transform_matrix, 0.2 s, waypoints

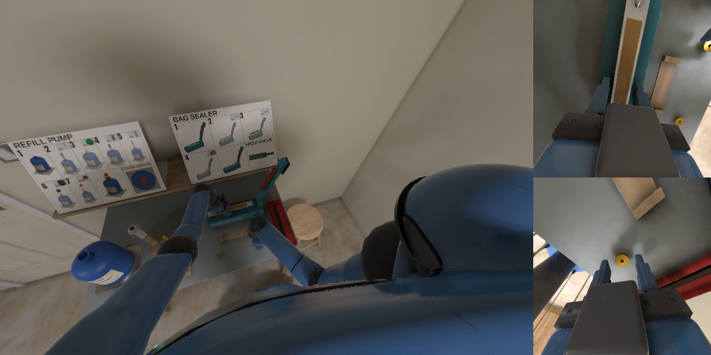R 383 -98 34, 0 0 -100, 85 -53 0, 46. L 586 9 92, -2 -34 -94, -100 7 0, 43. Base. Camera 100 -26 968, 56 -21 -80, -35 -94 0
right matrix: 0.530 0.848 0.004 0.383 0.848 -0.530 0.002 -0.098 0.004 0.002 -1.000 0.034; gripper: 0.046
left matrix: -0.070 -0.997 -0.022 0.586 -0.937 0.073 -0.341 0.009 0.342 -0.003 -0.940 0.092; gripper: 0.043
base: 0.000 0.000 0.000

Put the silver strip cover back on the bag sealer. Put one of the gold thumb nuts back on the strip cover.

left matrix: -0.070 -0.997 -0.023 0.586 -0.937 0.074 -0.340 0.008 0.341 -0.002 -0.940 0.092; gripper: 0.046
